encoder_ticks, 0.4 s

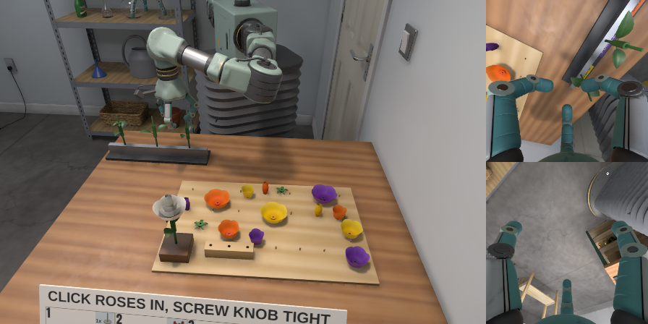R joints -1 136 7 109 -74 97 79, 348 -400 343, 0 0 -100, 0 100 0, 142, tips 0 -82 147, 71 41 147, -71 41 147. L joints 88 74 -73 116 -129 132 -61, 380 393 177, -4 -3 -100, 56 -83 0, 46, tips 0 31 133, 27 -15 133, -27 -15 133. Torso joints 316. Base. Camera 492 1307 672, -28 -76 -58, -94 34 0
2037,3593,2133,3286,1208,3148,2948,142,0,-82,147,71,41,147,-71,41,147,3050,2889,1218,3368,577,3551,1353,46,0,31,133,27,-15,133,-27,-15,133,316,0,0,2048

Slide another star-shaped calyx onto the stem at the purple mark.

2036,3593,2133,3285,1208,3147,2948,142,0,-82,147,71,41,147,-71,41,147,3000,3120,1214,3446,624,3452,1283,46,0,31,133,27,-15,133,-27,-15,133,316,0,0,2048
